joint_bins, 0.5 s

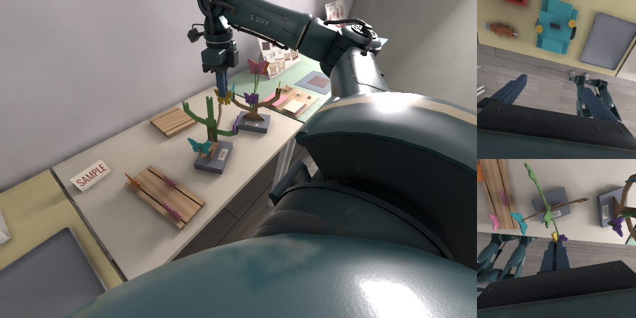R joints 97 71 -83 90 -87 105 2, 445 -436 289, -3 0 -100, 31 -95 -1, 4. L joints -1 118 11 94 119 -97 8, 368 475 393, 0 0 -100, 0 -100 0, 110. Torso joints 432. Base. Head -51 47. Camera 80 -62 560, 43 -53 -73, -77 -63 0

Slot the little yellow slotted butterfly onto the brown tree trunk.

125 81 112 21 115 111 52 0 128 128 128 128 128 128 128 255 128 128 128 128 128 128
